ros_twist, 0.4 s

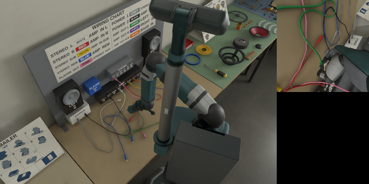R 284 457 57, 75 25 -61, -57 71 -42, 1, tips 17 35 107, 19 57 107, 6 45 64. Base. Camera -579 94 1326, 60 23 -77, 36 -93 0

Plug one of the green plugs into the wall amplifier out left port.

twist: {linear: {x: -0.099, y: 0.222, z: 0.007}, angular: {x: -0.38, y: -0.24, z: 0.75}}
gripper: {position: 0.000}
thumb: {thumb_x: 0.000, thumb_y: 0.000, thumb_z: 0.000}
index: {index_x: 0.000, index_y: 0.000, index_z: 0.000}
middle: {middle_x: 0.000, middle_y: 0.000, middle_z: 0.000}
cmd_vel: {linear: {x: 0.000, y: 0.000}, angular: {z: 0.000}}
